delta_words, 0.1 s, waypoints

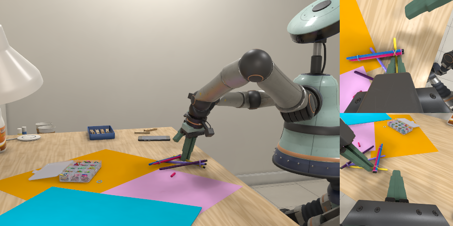R 27 357 1467, -61 62 -49, -62 1 78, 0. L 57 400 1361, -21 94 28, 79 0 61, 6. Camera 417, 0 17 98, 100 0 0

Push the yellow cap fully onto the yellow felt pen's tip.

R right 0 L right 0 tipaway 1 open 10
